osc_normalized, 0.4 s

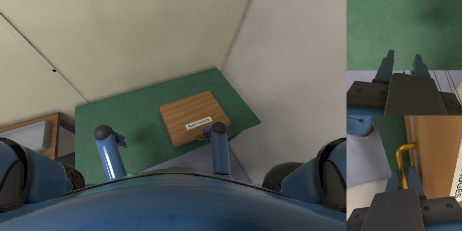R 395 -225 80, 15 5 -99, 92 37 16, 20. L 314 320 142, 0 0 -100, 18 -98 0, 40. Base. Head 0 60. Camera 97 0 903, 50 0 -87, 0 -100 0

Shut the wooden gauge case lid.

[-0.015, -0.011, 0.280, 0.014, -0.017, -0.067, 0.30, 0.000, 0.000, 0.000, 0.000, 0.000, 0.000, 0.15, 0.000, 0.000, 0.000, 0.000, 0.000]
